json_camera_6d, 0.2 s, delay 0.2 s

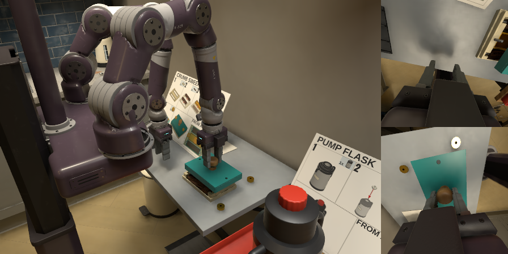R 76 116 988, 4 88 46, -81 30 -50, 39. L -109 103 1120, 5 89 46, 58 34 -74, 46. Base. Camera 673, -5 -89 -46
{"right": {"position": [0.076, 0.116, 0.988], "rotation": [0.584, 0.356, -0.730, -0.811, 0.301, -0.502], "gripper": 0.039}, "left": {"position": [-0.109, 0.103, 1.120], "rotation": [0.811, -0.307, 0.497, 0.582, 0.345, -0.737], "gripper": 0.046}, "base": [0.000, 0.000, 0.000]}

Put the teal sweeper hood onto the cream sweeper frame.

{"right": {"position": [0.071, 0.114, 0.994], "rotation": [0.584, 0.355, -0.730, -0.810, 0.301, -0.503], "gripper": 0.027}, "left": {"position": [-0.110, 0.103, 1.120], "rotation": [0.811, -0.307, 0.497, 0.582, 0.345, -0.736], "gripper": 0.046}, "base": [0.000, 0.000, 0.000]}
